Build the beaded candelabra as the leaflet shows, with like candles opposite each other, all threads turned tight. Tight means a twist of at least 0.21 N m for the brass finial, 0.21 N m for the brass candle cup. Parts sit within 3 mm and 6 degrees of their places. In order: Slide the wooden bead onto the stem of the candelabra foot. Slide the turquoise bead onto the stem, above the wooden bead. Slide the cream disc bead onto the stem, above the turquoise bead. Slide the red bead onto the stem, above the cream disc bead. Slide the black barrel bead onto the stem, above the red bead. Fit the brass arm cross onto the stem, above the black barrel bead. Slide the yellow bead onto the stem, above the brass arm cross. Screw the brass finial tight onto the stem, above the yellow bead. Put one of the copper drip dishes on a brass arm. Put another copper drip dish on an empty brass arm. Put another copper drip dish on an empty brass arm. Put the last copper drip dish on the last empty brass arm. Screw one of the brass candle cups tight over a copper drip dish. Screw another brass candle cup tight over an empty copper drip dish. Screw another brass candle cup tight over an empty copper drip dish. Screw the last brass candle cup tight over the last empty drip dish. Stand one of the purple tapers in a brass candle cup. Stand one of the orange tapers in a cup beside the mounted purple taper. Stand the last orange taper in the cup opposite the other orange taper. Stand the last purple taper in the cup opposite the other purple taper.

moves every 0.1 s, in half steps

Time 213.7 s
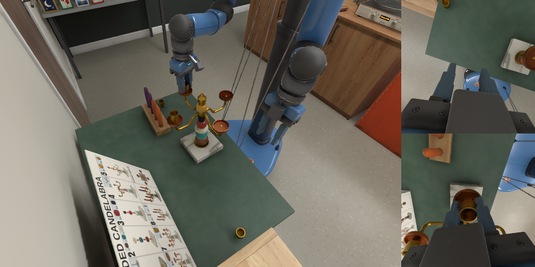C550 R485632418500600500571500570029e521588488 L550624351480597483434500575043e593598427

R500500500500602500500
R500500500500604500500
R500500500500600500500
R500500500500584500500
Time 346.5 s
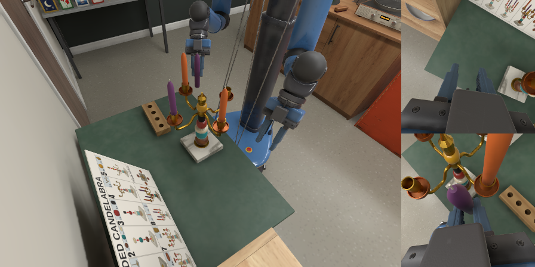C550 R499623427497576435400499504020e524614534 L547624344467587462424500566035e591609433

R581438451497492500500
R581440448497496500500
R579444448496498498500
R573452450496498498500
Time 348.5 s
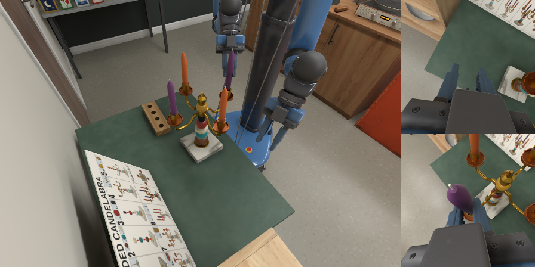C550 R525612410501574433400500498020e525611516 L547624344467587462424500566035e591609433

R501510502
R501510502
R500510500
R500510500
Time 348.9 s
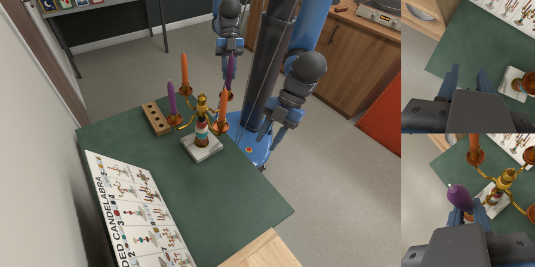C550 R525614410501574433400500498020e525612518 L547624344467587462424500566035e591609433

R500508500
R500508500
R501508502
R501510502
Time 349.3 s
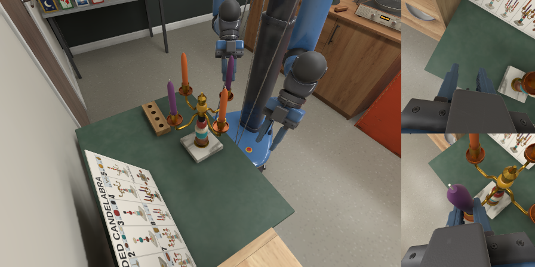C550 R525616410501574433400500498020e525612519 L547624344467587462424500566035e591609433

R501510502
R500508500
R500506500
hold
hold
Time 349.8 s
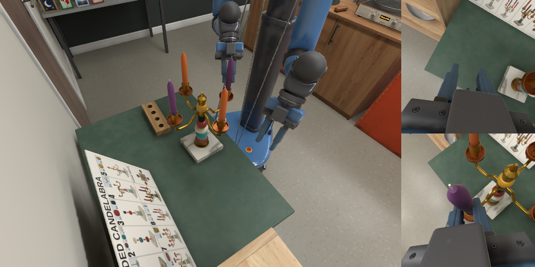C550 R525618410501574433400500498020e525612520 L547624344467587462424500566035e591609433

R501502502502500499514
hold
hold
hold
hold
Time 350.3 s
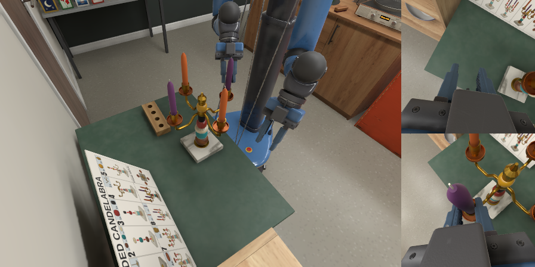C550 R525618410501574433400500498033e525612520 L547624344467587462424500566035e591609433

R500498500
hold
hold
hold
R500498516
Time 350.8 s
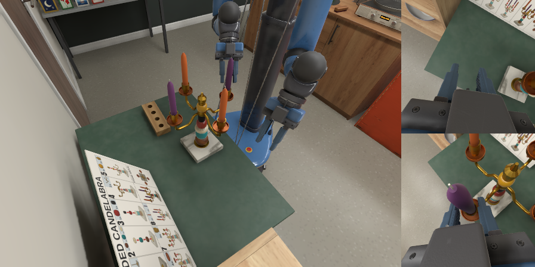C550 R525618410501575433400500498034e525612520 L547624344467587462424500566035e591609433

R498496532501500502500
R492500557507500502500
R485506578511502501500
R466508586514506499500
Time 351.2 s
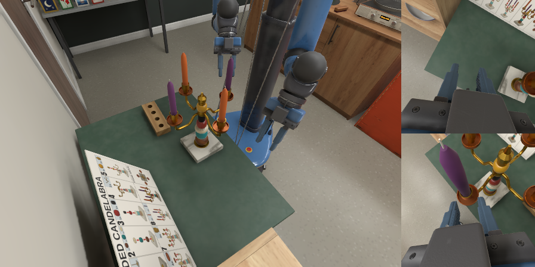C550 R524618422500577437400500499034e525613528 L547624344467587462424500566035e591609433

R445508582514512499500
R429506574512518498500
R420502566510520500500
R415500560508522501500
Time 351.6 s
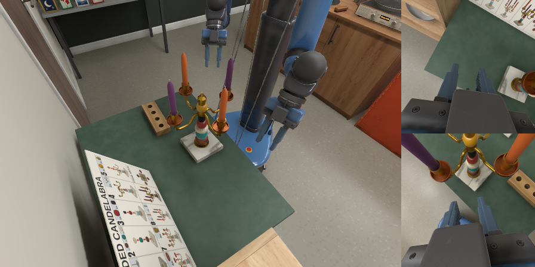C550 R509619438495583444401500510034e525614537 L547624344467587462424500566035e591609433

R412500557507524499500
R410498554507524499500
R407498550506522501500
R405502547504522499500
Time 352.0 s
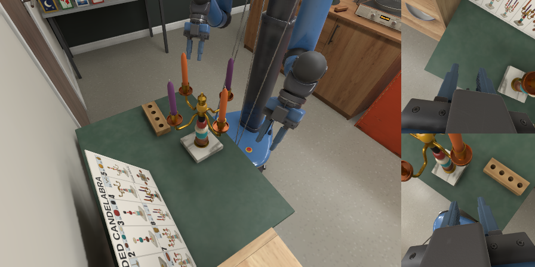C550 R490619450486585449404500527034e527614540 L547624344467587462424500566035e591609433

R405506544504520499500
R404508543506520501500
R407512538504518499500
R417516527503514500500
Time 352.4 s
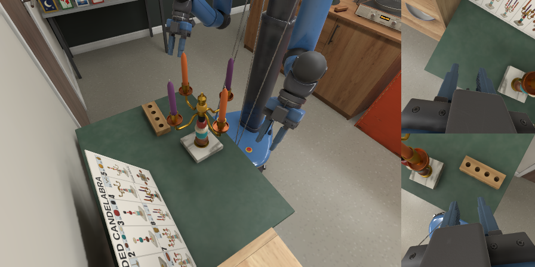C550 R470621460481587454408501540034e525614537 L547624344467587462424500566035e591609433

R431518516501508502500
R451514506501504502500
R472510500
R489504499498502501500
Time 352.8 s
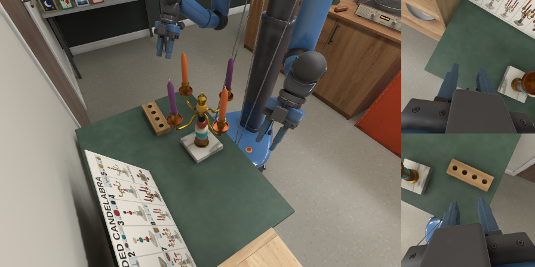C550 R459624462479587455410500543034e522614534 L547624344467587462424500566035e591609433

R497500500
hold
hold
hold
